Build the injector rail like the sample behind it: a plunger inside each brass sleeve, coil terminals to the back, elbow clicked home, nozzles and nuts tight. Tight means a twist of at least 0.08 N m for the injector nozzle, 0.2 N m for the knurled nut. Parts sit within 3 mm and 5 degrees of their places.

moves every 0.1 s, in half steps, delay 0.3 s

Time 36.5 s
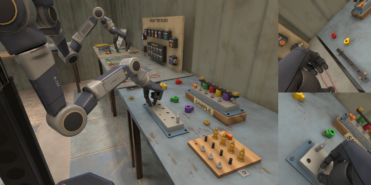C524 R511595429499600500594501535002t514535624i516558625m506545563r490542557l478541551e447566358 L470543513500600500401500484039t515480624i521425625m504426625r488425622l473423609e394546503

R502504501499612502500
R502504501499614502500
R503506502497612500500
R503506502497608500500
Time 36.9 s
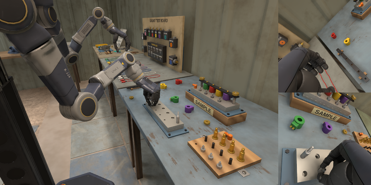C524 R511595428500600501589501455002t514534624i516558625m506545563r490543556l478542551e455561372 L470543513500600500401500484039t515480624i521425625m504426625r488425622l473423609e394546503

R500504503499574502500t507517495i502486495
R500504503499532502500
R503504502
hold
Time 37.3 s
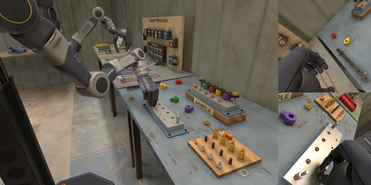C524 R511595428500600500537500407002t515534624i516558625m506545563r490543556l478542551e461551389 L470543514500600500401500484039t515480624i521425625m504426625r488425622l473423609e394546503

Rt504514495i502487495
Rt501506498i500494498
R506506502500496500500t499499500i500501500
R506506502500494500500t500498500i500502500
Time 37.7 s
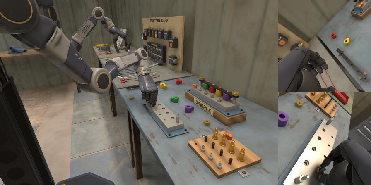C524 R510595428500600500534500406002t517535625i516558626m506545563r490543556l478542551e462550390 L470543513500600500401500484039t515480624i521425625m504426625r488425622l473423609e394546503

R503506502500490500500t500497500i500503500
R504506501502460501500t500496500i500504500
R504506501502424501500t499495500i499505500m500500502r500500503l500499503
R503506500500402500500t499497500i499505500m500499507r500499504
